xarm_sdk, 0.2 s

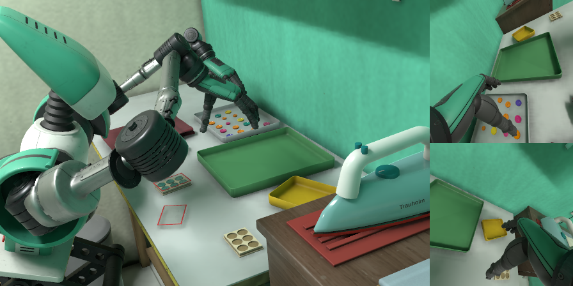R 497 12 1020, 0 0 -100, 100 0 0, 96, tips 15 -12 123, 21 106 124, 4 106 125, -13 107 122, -28 104 102. L 516 453 922, -2 -9 -100, -75 66 -4, 96, tips 15 12 123, 21 -106 124, 4 -106 125, -13 -107 122, -28 -104 102. Base. Camera 421 -1155 1505, 3 91 -41, 99 -9 -11
right.set_servo_cartesian([497.1, 12.1, 1019.9, -180.0, 0.0, 90.0])
right.set_gripper_position(850)
right.move_thumb(14.9, -12.0, 123.1)
right.move_index(21.1, 105.6, 124.2)
right.move_middle(3.9, 106.3, 125.3)
right.move_ring(-12.6, 106.7, 121.6)
right.move_little(-28.2, 104.3, 102.2)
left.set_servo_cartesian([516.3, 452.5, 921.7, -177.6, -4.8, -131.5])
left.set_gripper_position(850)
left.move_thumb(15.0, 12.0, 123.1)
left.move_index(21.1, -105.7, 124.2)
left.move_middle(4.0, -106.2, 125.3)
left.move_ring(-12.5, -106.9, 121.5)
left.move_little(-28.2, -104.4, 102.2)
base.move(0.0, 0.0, 0.0)

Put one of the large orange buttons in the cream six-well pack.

right.set_servo_cartesian([496.9, 12.0, 1019.9, -180.0, 0.0, 90.0])
left.set_servo_cartesian([523.0, 464.6, 921.2, -178.2, -2.9, -132.9])
base.move(-0.1, -0.1, 0.0)
